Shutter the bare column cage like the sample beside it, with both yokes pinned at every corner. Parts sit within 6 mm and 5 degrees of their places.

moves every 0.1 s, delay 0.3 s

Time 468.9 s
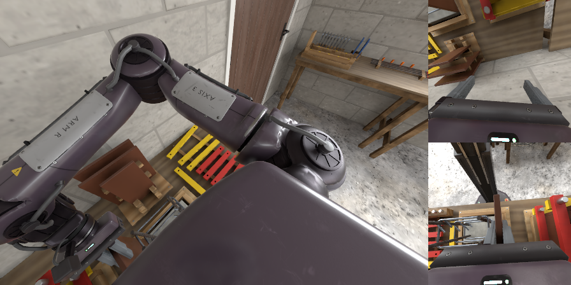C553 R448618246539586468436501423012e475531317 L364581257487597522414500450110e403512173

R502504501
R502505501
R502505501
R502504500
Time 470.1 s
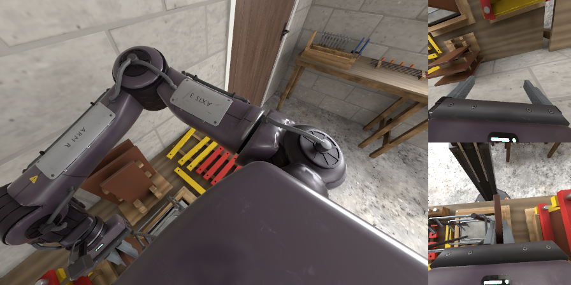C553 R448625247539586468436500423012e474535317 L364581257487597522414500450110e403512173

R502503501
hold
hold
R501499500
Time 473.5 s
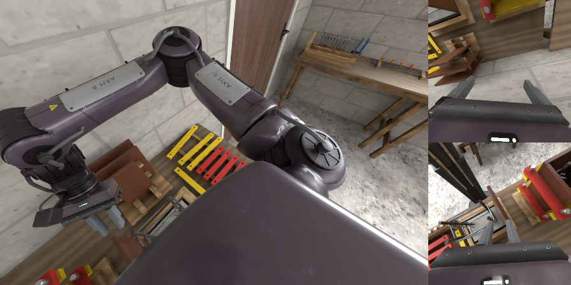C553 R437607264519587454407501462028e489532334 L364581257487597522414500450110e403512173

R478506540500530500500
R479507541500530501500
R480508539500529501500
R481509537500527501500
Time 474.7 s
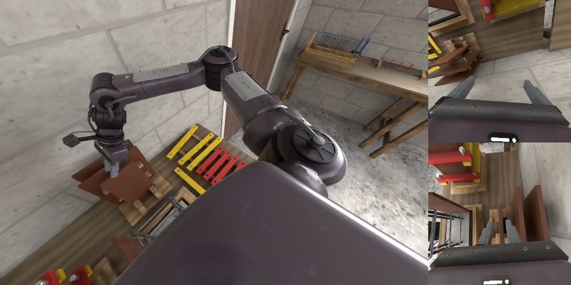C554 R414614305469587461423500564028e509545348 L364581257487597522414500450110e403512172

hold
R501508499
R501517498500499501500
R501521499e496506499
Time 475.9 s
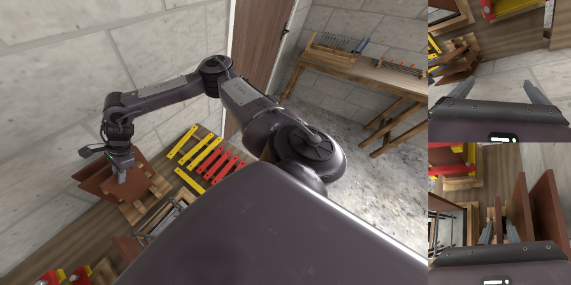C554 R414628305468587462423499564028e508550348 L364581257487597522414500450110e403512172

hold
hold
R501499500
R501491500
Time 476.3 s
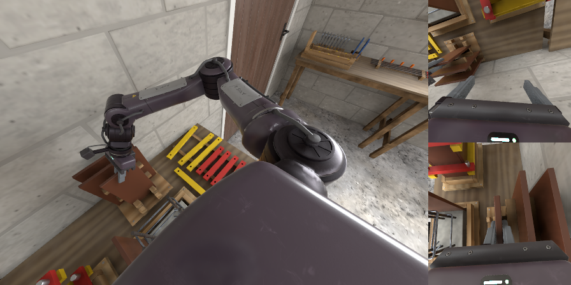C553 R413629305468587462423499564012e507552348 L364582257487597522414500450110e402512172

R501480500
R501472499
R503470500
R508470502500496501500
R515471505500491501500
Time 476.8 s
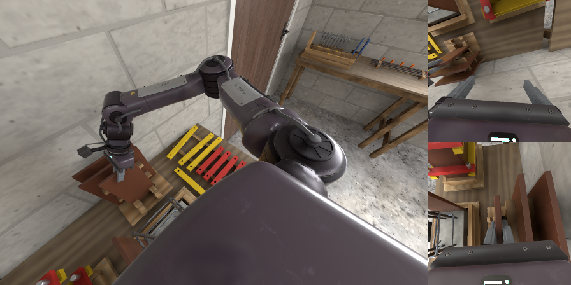C554 R414626305468587462423500564012e508550348 L364582257487597522414500450110e403512172

R526477509499484500500
R536484513499478500500
R541488515500475500500e513484502
R542490514500474500500e511483501
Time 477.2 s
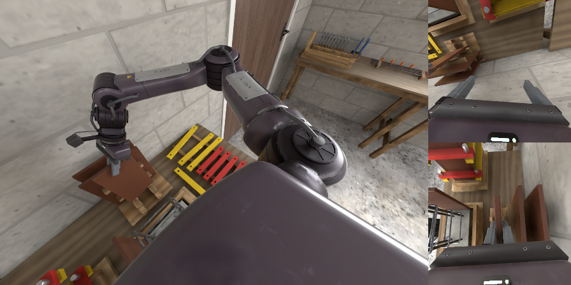C553 R417613306470587460419499558012e511544349 L364582257487597522414500450110e403512172

R542491513500474500500e508482499
R541492511501474500500e505478497
R541493508501474500500e503472494
R541494505500474500500e502469492
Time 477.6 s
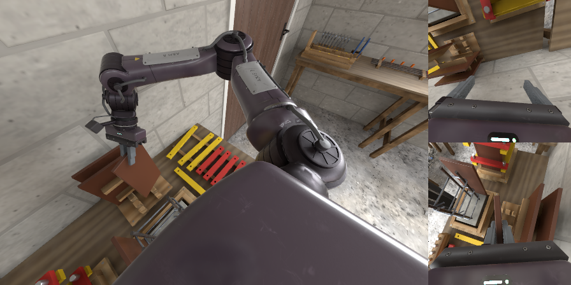C554 R433607312487586452403500526012e518537350 L364581257487597522414500450110e403512172

R542496499500474500500e501474492
R541498493501474500500e500476491
R541502483501474500500e499480491
R540505474500474500500e498487494
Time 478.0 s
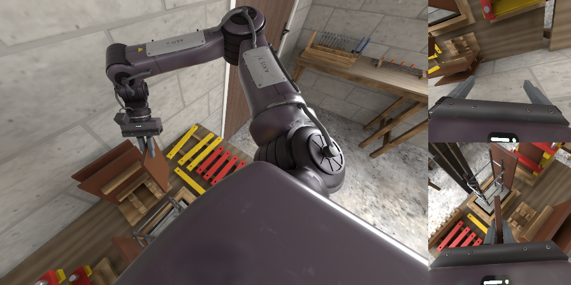C554 R451604316506586450401499487012e522526348 L364581257487597522414500450110e403512172

R537509467500476499500e494495497
R533511463500479499500e491499498
R527511464500483500500e489501498
R521509469500487500500e488502498
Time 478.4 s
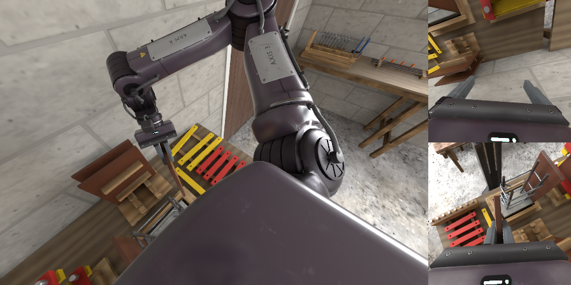C554 R468605309525587457414499449012e523518346 L364581257487597522414500450110e402512172

R516507477499491500500
R511505484499493500500
R507502490500496500500e492506500
R504501493500498500500e494505500
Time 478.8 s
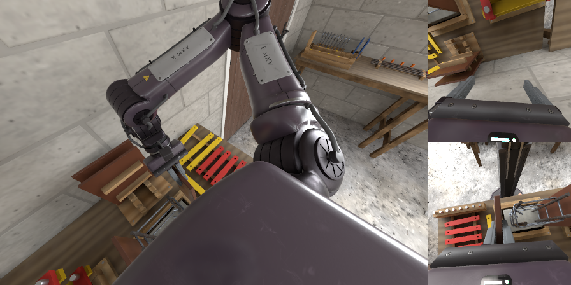C553 R480611294536587466431500428012e519518345 L364581257487597522414500450110e402512173

hold
R502499499
hold
hold
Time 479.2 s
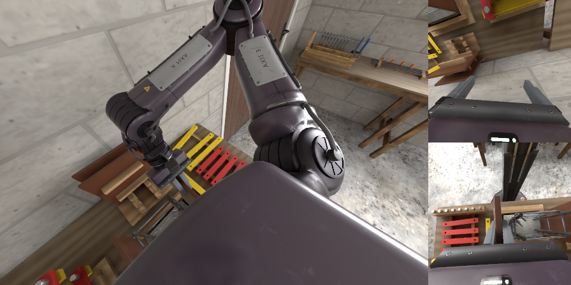C553 R483613289538587468436500423012e517520345 L364581257487597522414500450110e402512173

hold
R501500499
R500502498
R500503498
R500504498
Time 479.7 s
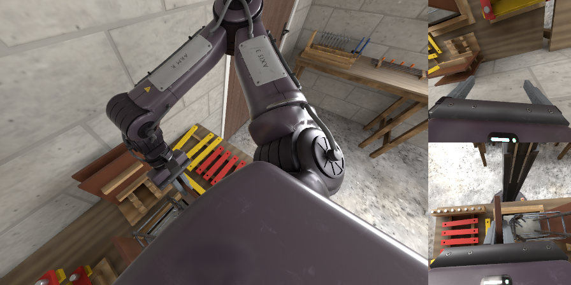C553 R483613289538587468436499423012e517520345 L364581257487597522414500450110e402512172

R501504497501500500500
R500504497
R499503496500500501500
R499502497
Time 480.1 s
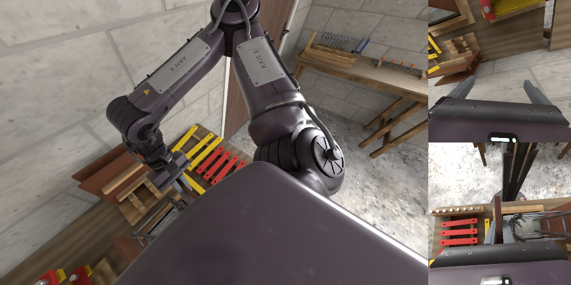C553 R483614288538587468436499423012e516521345 L364581257487597522414500450110e402512172

R500503499
R501504500
R501505500
R501505500
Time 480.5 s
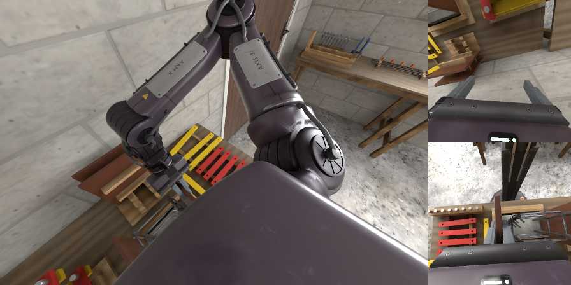C553 R482616287538587469436500423012e514522345 L364581257487597522414500450110e402512173

R501504499
R501504499
R501505500
R501505500499500500500
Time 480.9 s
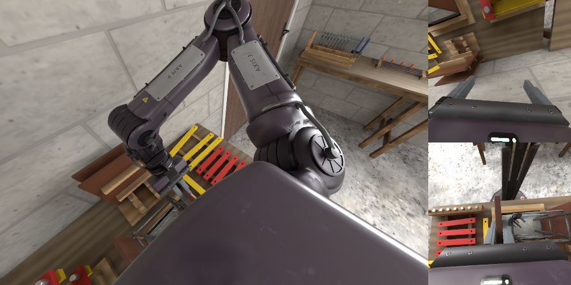C554 R482619287538587468436500423012e513523345 L364581257487597522414500450110e402512172

R501504500
R501504500
R501505499
R502505499
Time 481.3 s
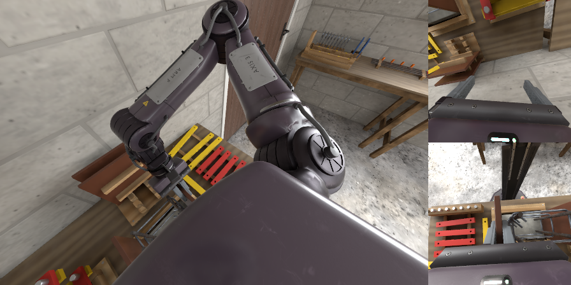C553 R482621287538587468436500423012e512525345 L364581257487597522414500450110e402512173

R502504500
R501504500
R501505500
R501505500
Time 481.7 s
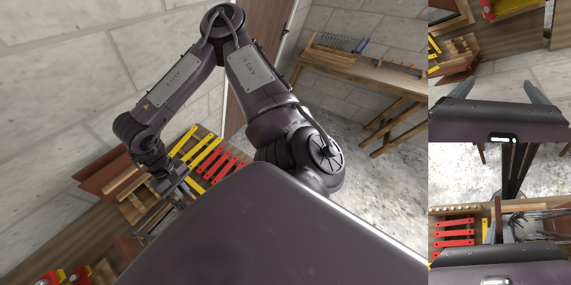C554 R482624286538587468436500423012e511526346 L364581257487597522414500450110e402512172

R501504500
R501504500
R502503499
R501499500
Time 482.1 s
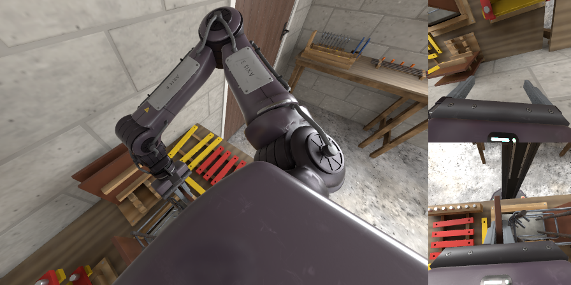C554 R482626287538587468436500423012e510528346 L364581257487597522414500450110e402512172

R502499500
hold
hold
hold
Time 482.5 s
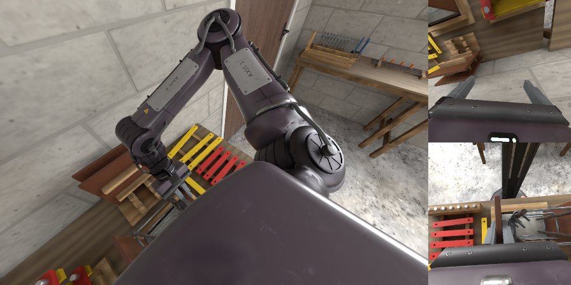C553 R482627287538587468436500423012e510528346 L364581257487597522414500450110e402512173

hold
R501499499500500500510
R502500499500500500509
hold
hold
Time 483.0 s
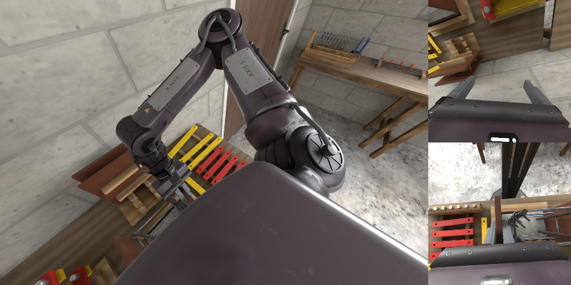C553 R482627287538587468436500423012e510528346 L364581257487597522414500450110e402512172

L502499500500500500460
R501495500 L506502506499504500460
R501487500 L513508516498509500460
R501482500 L521514528497516499500
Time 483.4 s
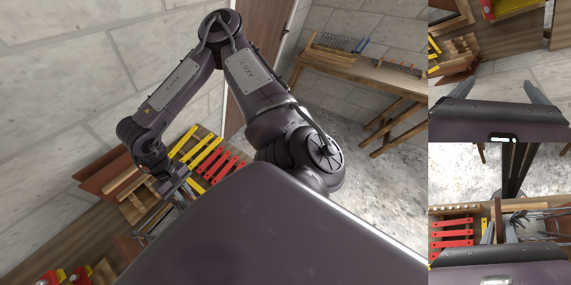C553 R482627287538587468436500423022e510528346 L364581257487597522414500450110e402512173

R501481500 L529519539496523499460
R502481501 L533523545495526499460
R502482501 L534524547494527500460e500497556
R502483504500502500500 L534525547494527500465e505498560
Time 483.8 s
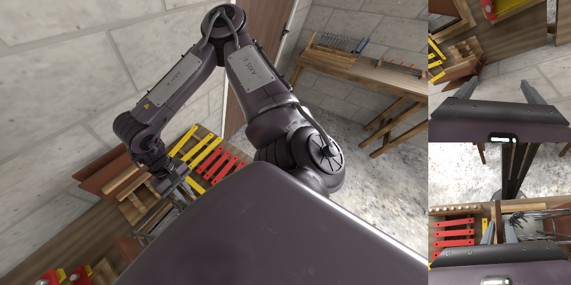C553 R482622287538587468436500423021e512526346 L369585264491597521408500462089e401511179

R502483509501505501500 L534525545495527501500
R503486517501510501500 L533525545495527501500
R504492527502516502500 L533525546495527502500
R503500537503521502500 L531524544496526503500
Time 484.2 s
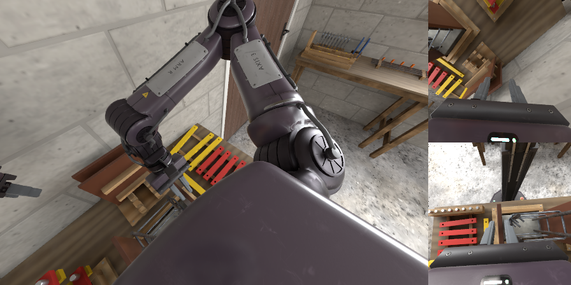C554 R482614287537587468435500424021e516522346 L383596284499599514400499502034e401510202

R501508542504525502500 L529522541496525503500
R499517543504527502500e535514505 L523518532497520502500
R495526541505528502500 L516512521499513502500
R492532538505528501500 L508507511500508501500
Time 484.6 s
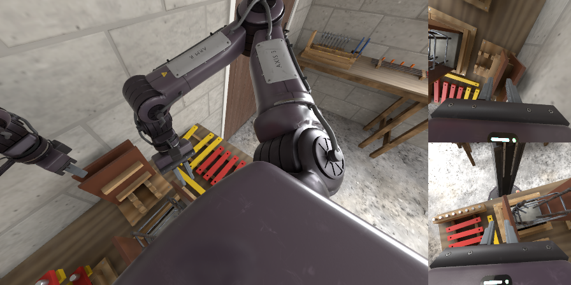C554 R483611299527589463420500440021e531523349 L397607304500600506409498542028e409513228

R490536536505528501500 L503504505500505501500
R489539536506528500500e509526504 L502502502
R489541536506529500500e508528504
R490542536505529500500e503528502 L501499498500500500500
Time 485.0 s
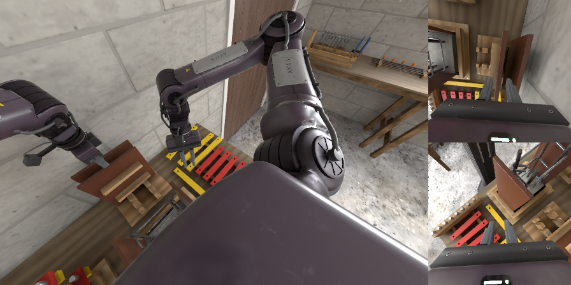C554 R480622317508592461402500479021e544531350 L404613314498600502422498562028e416517240

R489542536505528499500e496522503
R489541534505527499500e491517503
R490538531504525499500e488515503
R492530524503520499500
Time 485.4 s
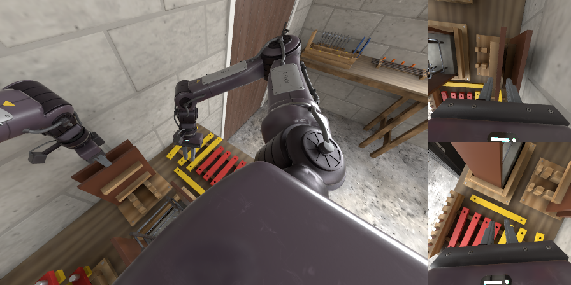C554 R476640334493594467403501523021e549542352 L405614316498600502423497564028e418518242

R494520516503514499500
R496511509502508500500
R498506504501505500500
R498502502
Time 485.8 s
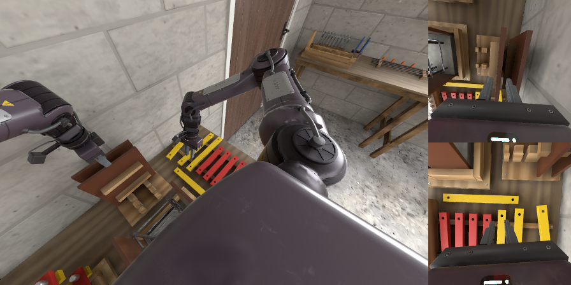C554 R472657348485596477418501557021e545549352 L405614315498600502423497564028e418518241

hold
hold
hold
hold
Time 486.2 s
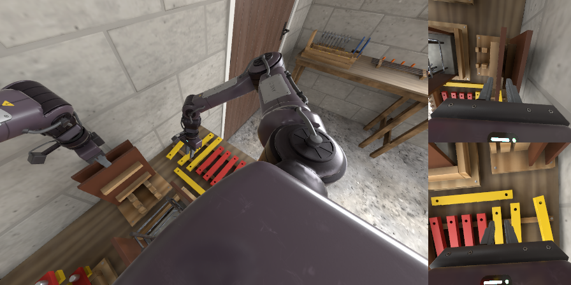C554 R471661352484597480423501564021e543551353 L405614315498600502423497564028e418518241

hold
R500499498
R499499497
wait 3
L500508498
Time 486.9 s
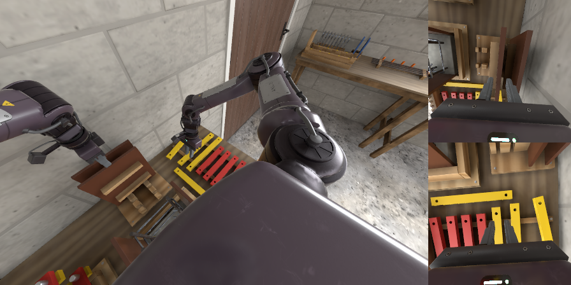C554 R471661352484597480423500564021e543551353 L405614316498600502423497564028e418518242

L500518498
L500523498e496521507
L499524497e494524506
L499522497e496521506
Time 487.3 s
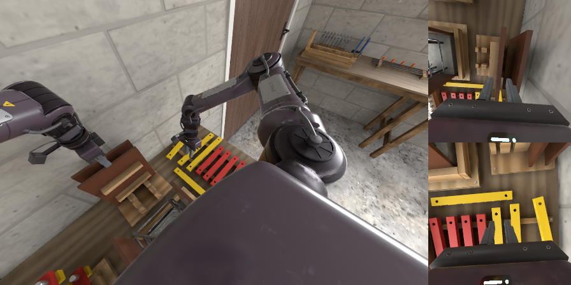C554 R471661351484597480423500564021e543551353 L404615316498600502423497564028e417519242

L500517498500500500500
L501513498
R501499498 L501509498
L501505498
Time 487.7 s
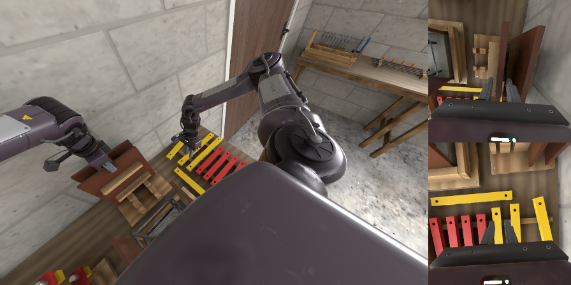C554 R471661351484597480423501564021e543551353 L404626315498600502423497564028e415526243

hold
hold
L500499498500500500472
hold
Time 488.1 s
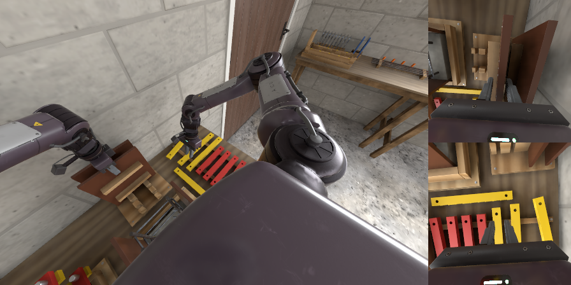C554 R471661351484597480423500564021e543551353 L404630315498600501423498564028e415529244

hold
hold
hold
hold
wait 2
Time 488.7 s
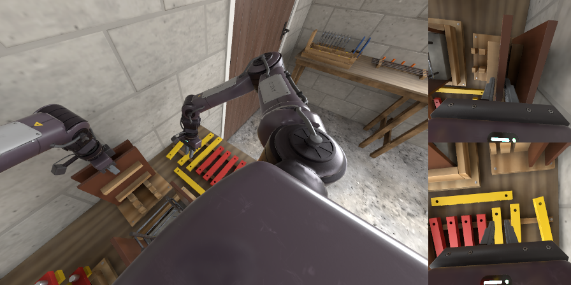C554 R471661351484597480423501564021e543551353 L404630315498600501423498564013e415529244

L501488498
L501478497
L501470497
L502468497501499500500
L507468494500495500500
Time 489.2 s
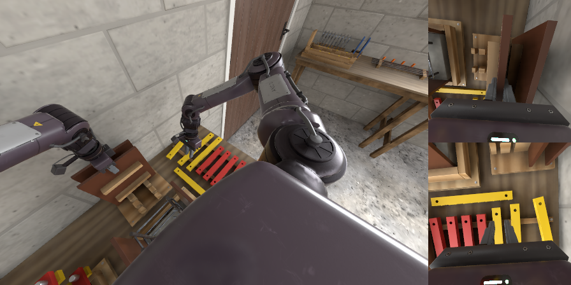C554 R471661351484597480423501564021e544551352 L405629315498600501423497564012e415528244

L512471490500489500500
L521478485500481500500
L527485480500474500500
L530489478499470499500
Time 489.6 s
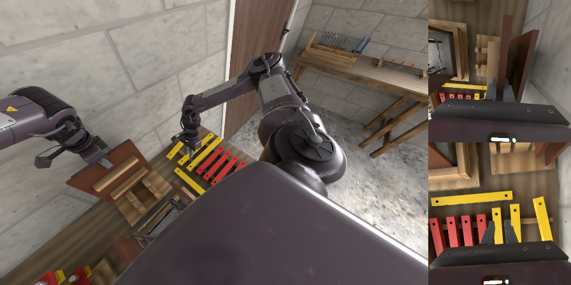C554 R471661351484597480423501564021e544551352 L406616314498600501421497561012e415521241

L528490478499468499500
L524492480500467500500e497495493
L520494481500467500500e499493493
L515494484500467499500e500492494
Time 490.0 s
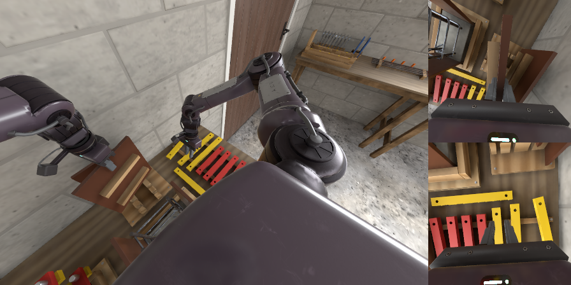C554 R471661351484597480423501564021e544551353 L416610307497600500404497528012e412517235

L509495486500467499500e498496494
L503496488501468500500e496501495
L500497489501468500500e498498495
L498497491500468500500e498498495
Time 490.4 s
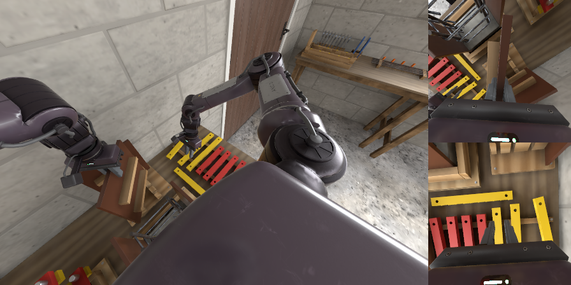C554 R471661351484597480423501564021e543551353 L425608300498600499402498478012e410515230

L497497492500469500500e496503496
L496497492501470501500e497501496
L495497492501470501500e499496495
L496498492500469500500e498500496
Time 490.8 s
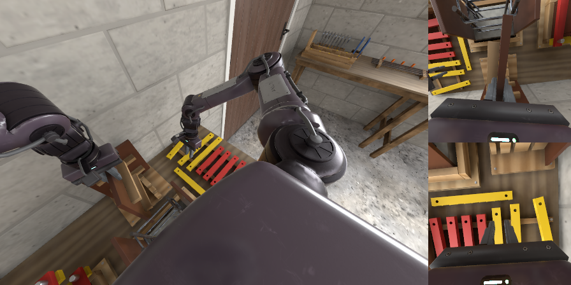C554 R471661351484597480423501564021e544551353 L426607296499600499425498434012e408514227

L499499491500469500500e496504497
L504500491500468500500e499499497
L508500490501468500500e499498497
L512501489501469500500e496504497
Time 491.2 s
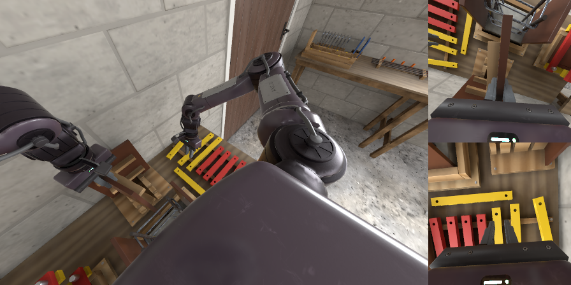C554 R471661351484597480423501564021e543551353 L423607293499600499463499407012e406514224

L516502489500471500500e496507500
L518503489500473499500e501501502
L519503489500475499500e502497501
L520503489500477500500e500502503
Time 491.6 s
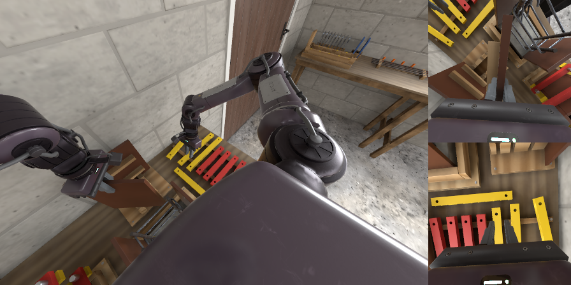C554 R471661351484597480423500564021e543551353 L426608289499600499511500401012e405515222

L521503490500479500500e499506504
L522504490500480500500e499507505
L521504490500481500500e499508506
L518502491500485500500e500505505
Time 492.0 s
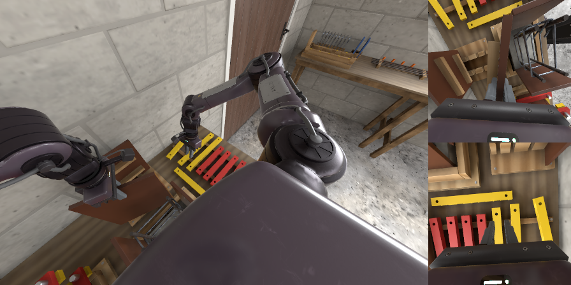C554 R471661351484597480423501564021e543551353 L435610285500600499548499412012e404516222

L515501493500489500500e500504504
L510500494500492500500e500503503
L507500495500495500500e500502502
L503499498501497500500e501501502
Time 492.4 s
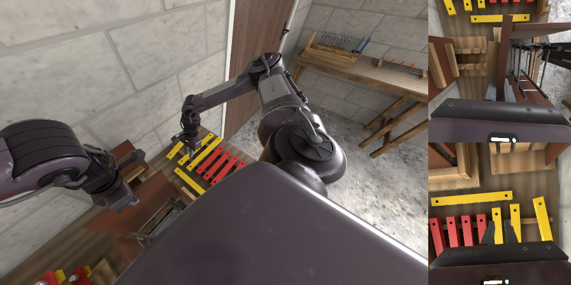C554 R471661351484597480423501564021e543551353 L443613282500600499571500429012e404518224

L501498499e500500501
Le500501501
hold
hold
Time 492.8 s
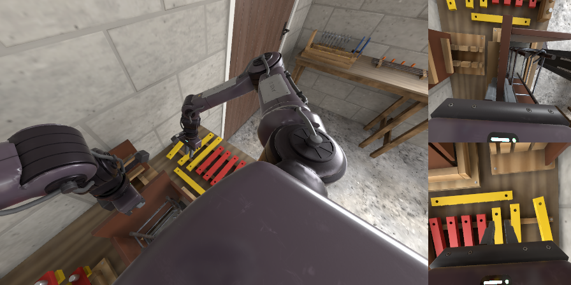C554 R471661351484597480423501564021e543551353 L447613280500600500577500436012e404519225

hold
L502498499500500500500
L503499499499500501500e506497507
L504500500498500502500e509493510
L505500501498500502500e510493510
